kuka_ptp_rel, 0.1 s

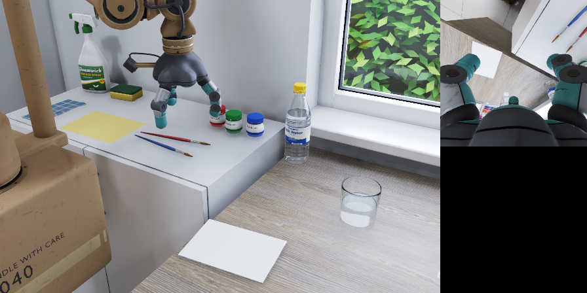R joints -47 9 131 1 90 -43, 307 303 995, -1 0 -100, 0 100 0, 111, tips 0 -66 120, 57 33 120, -57 33 120. Torso joints 78. Camera 872 -366 1353, -51 73 -46, 82 57 -3

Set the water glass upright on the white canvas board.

PTP_REL {A1 1.81, A2 2.77, A3 -0.17, A4 0.00, A5 0.00, A6 -1.81}
GRIP(88.3)
SET_thumb({thumb_x 0.0, thumb_y 8.4, thumb_z -0.4})
SET_index({index_x -11.0, index_y -6.0, index_z -0.6})
SET_middle({middle_x 10.9, middle_y -6.0, middle_z -0.6})
